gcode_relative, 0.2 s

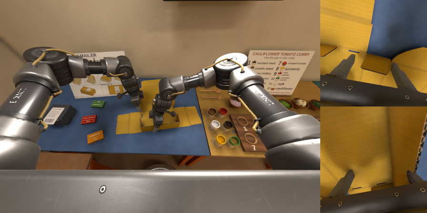R 428 40 17, -5 25 -97, -99 -15 1, 98. L 542 136 55, 2 -9 -100, 99 14 1, 87. Base. Head 0 54. Camera 119 -1 624, 58 0 -81, 0 -100 0

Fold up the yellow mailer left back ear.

T1 G91 G1 X0.0 Y0.0 Z0.0 A0.0 B0.0 C0.0 S99.3
T2 G91 G1 X-14.2 Y-1.9 Z14.9 A-0.1 B0.8 C-0.1 S85.7
